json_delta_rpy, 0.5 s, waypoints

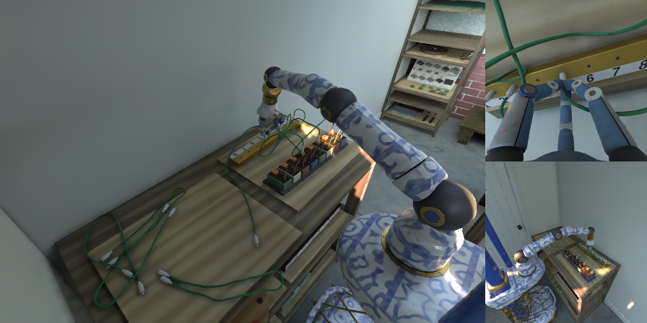R 710 -159 925, 13 3 -99, 70 70 11, 1, tips 0 -13 146, 6 3 149, -5 2 148. Base. Camera 99 584 1537, 55 -55 -63, -72 -69 -3

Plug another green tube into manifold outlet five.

{"arm": {"position": {"x": -4.3, "y": -1.3, "z": -8.0}, "rotation": {"roll": -1.9, "pitch": 2.0, "yaw": 0.0}, "grip": 0.03, "thumb": {"thumb_x": 0.0, "thumb_y": 10.6, "thumb_z": -5.0}, "index": {"index_x": -19.0, "index_y": -10.0, "index_z": -12.1}, "middle": {"middle_x": 17.7, "middle_y": -9.9, "middle_z": -11.6}}, "base": {"forward": 0.0, "left": -0.1, "turn_left": 0.0}}
